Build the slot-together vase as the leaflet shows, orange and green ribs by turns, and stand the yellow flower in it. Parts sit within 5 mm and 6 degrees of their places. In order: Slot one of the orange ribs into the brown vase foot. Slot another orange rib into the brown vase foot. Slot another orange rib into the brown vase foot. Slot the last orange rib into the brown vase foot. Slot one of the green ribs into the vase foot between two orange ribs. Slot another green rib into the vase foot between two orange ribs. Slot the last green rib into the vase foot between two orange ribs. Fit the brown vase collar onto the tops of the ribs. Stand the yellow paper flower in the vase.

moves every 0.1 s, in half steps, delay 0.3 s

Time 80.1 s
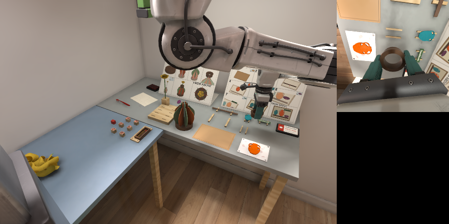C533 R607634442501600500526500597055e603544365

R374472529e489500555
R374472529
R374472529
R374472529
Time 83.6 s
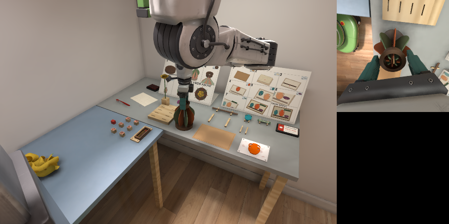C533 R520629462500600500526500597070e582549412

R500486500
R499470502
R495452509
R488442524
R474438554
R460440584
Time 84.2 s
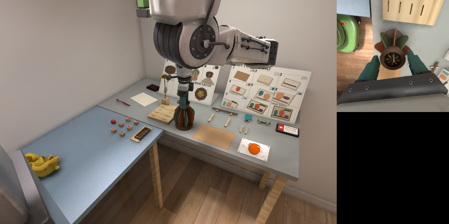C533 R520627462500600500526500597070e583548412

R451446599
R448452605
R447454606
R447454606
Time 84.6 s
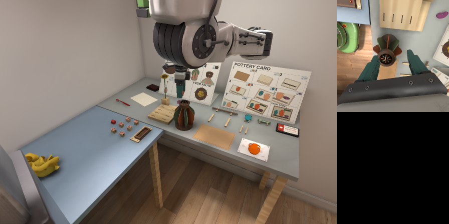C533 R516614472500600500526500597070e578541420

R447456606
R448460605
R455474597
R460492584
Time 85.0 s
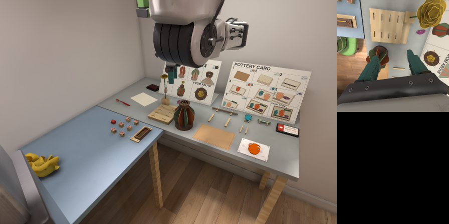C533 R505605495500600499526501597070e561536435

R475510557
R487520528
R500518510
hold
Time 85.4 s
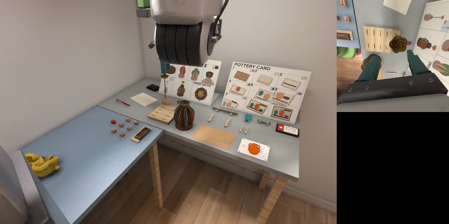C533 R495599515500600499526501597070e539532446

hold
hold
R500500500
hold
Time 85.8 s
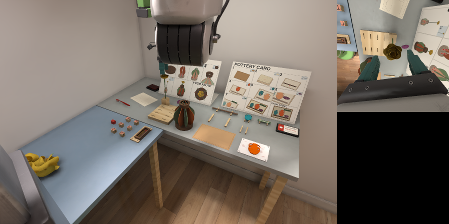C533 R494602518500600500526500597070e533533447

R498508499
R500518497
R500534497
R501542498500500500478
R501536498
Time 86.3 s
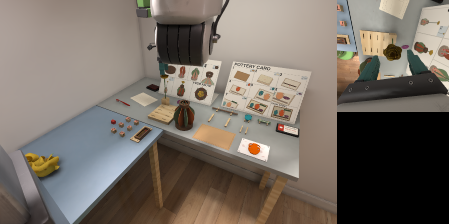C533 R493603518500600500526500597070e533534447

R498526499
R498514499
hold
R500500500
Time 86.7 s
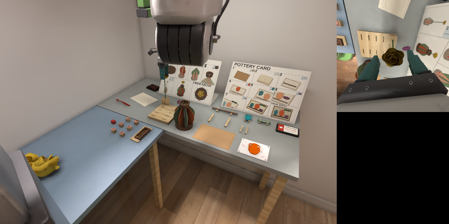C533 R494611518500600500526500597070e532538446

hold
R500500500500500500480
hold
hold
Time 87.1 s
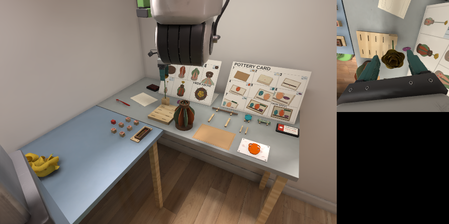C533 R494612518500600500526500597064e532539446

hold
hold
hold
hold
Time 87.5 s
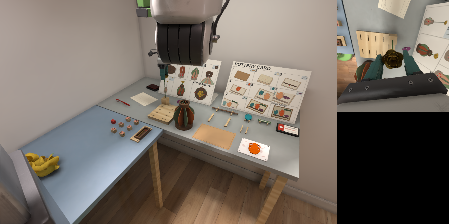C533 R494612518500600500526500597050e532539446

hold
R498490499
R498478499
R500464500
R501454498
R501444498
R503438500
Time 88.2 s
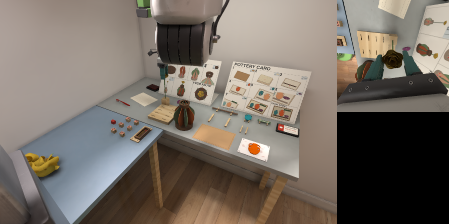C533 R493610518500600500526500597049e532538446

R500432500
R500426497
R506418487
R514414473e543462488
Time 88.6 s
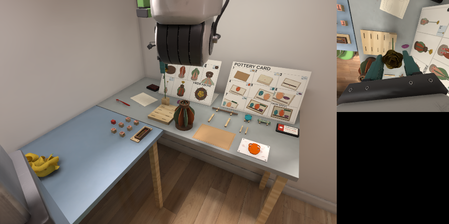C533 R494599518500600500526500597049e535532447

R526422446e572468478
R536436424e591476468
R546450409
R547460404498500499500
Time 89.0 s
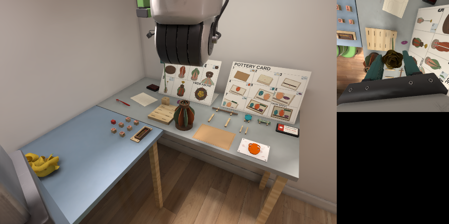C533 R495583515500600500526500597049e540524446

R543468406
R538472415
R529480436
R520486460
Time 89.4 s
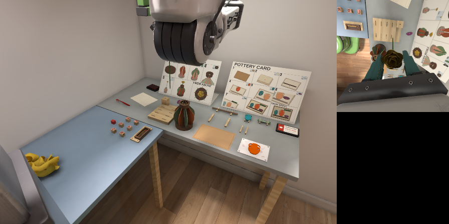C533 R503572498501600501526499597049e559519437

R508494481
R503498493
hold
hold
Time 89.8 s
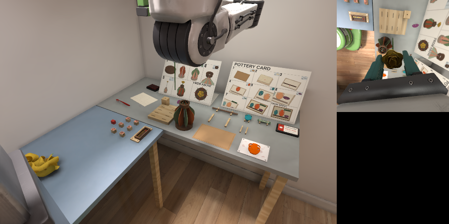C533 R510567484501600500526499597049e570517430

hold
R507500485
R516500467
R528498443
R536500427
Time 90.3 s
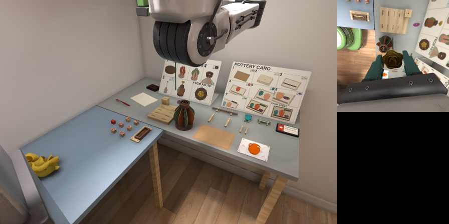C533 R510567483501600500526500597049e571517429

R540506419498500499500
R536516427
R525526451
R512532476
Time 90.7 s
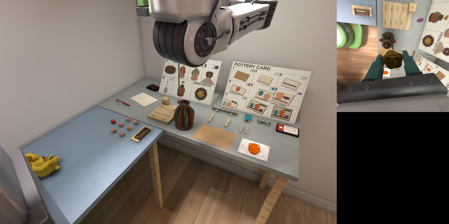C533 R515567473501600500526500597049e579517422

R502538494
R501544498
R500558500
R500574500
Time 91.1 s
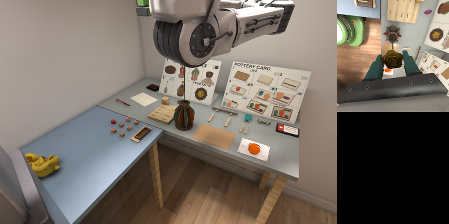C533 R520572462501600500526500597049e586520414

R500586500e497556497
R500590500
R500586500
R500576500
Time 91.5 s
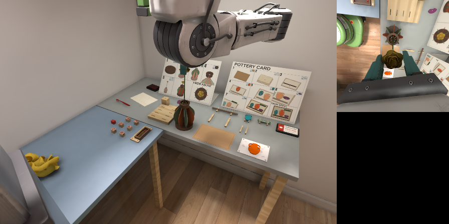C533 R521584462501600499526500597049e586526413

R498560499
R498544499
R500522500
hold
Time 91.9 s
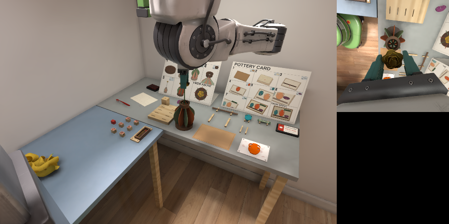C533 R521602462501600499526501597049e585537413

hold
hold
R500500500
R498502499
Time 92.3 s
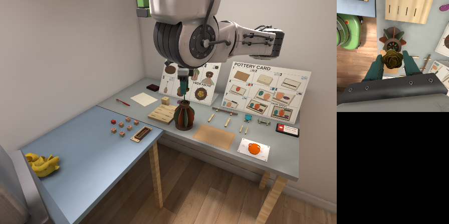C533 R521608462501600499526500597049e585540412

R500506497
R500506497
R500506500
R500506500
hold
R500500500
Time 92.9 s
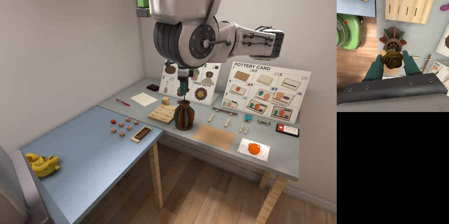C533 R521609461501600499526500597049e585541412

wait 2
R500500500
R503504500500500503500
R506510499502500504500
R507512498
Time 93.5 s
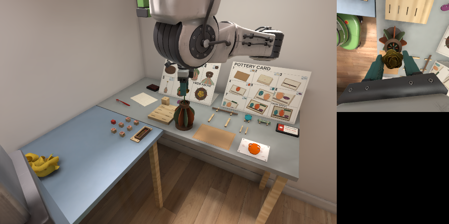C533 R521610462501600499526500597049e585541412

R505510497502500501517
R503506497500500503500
hold
hold
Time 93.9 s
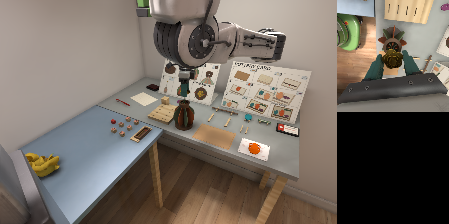C533 R522612462500600500526500597049e586542410

hold
hold
hold
hold
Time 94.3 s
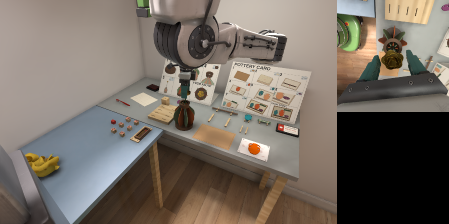C533 R522612461498600500526500597066e586543409

R500484500
R500462500
R501428496
R500402487e510452500
R497394466e515452491
R493406448e520456482
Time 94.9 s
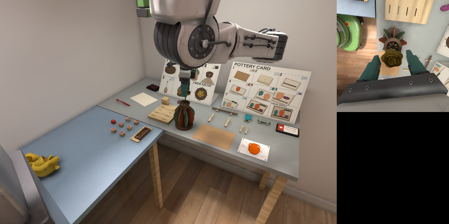C533 R522609461498600500526500597066e587541409

R495434449e517462483
R497460462e510474488
R498482480e505490494
hold
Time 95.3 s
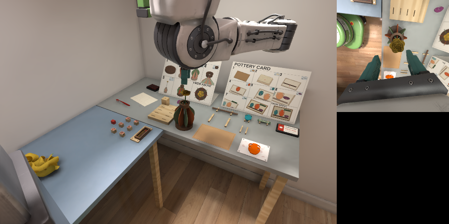C533 R521589455498600501526500597066e590531408

hold
hold
hold
hold
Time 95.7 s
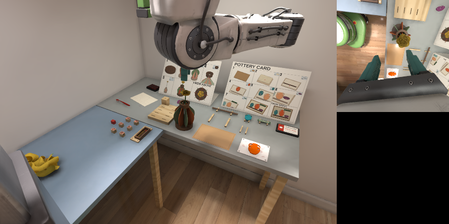C533 R521583450498600500526500597066e591528406

hold
hold
hold
hold
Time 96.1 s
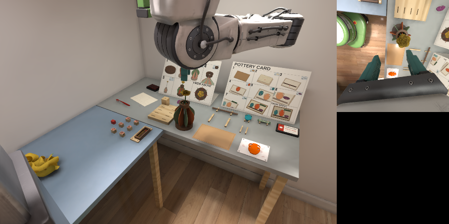C533 R521584450498600500526500597066e591528406

hold
hold
hold
hold
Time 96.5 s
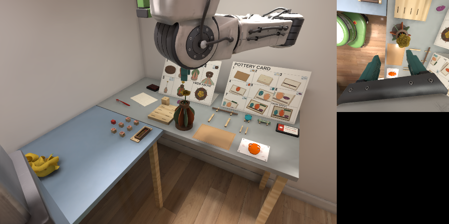C533 R521584450498600500526500597066e591528406

done
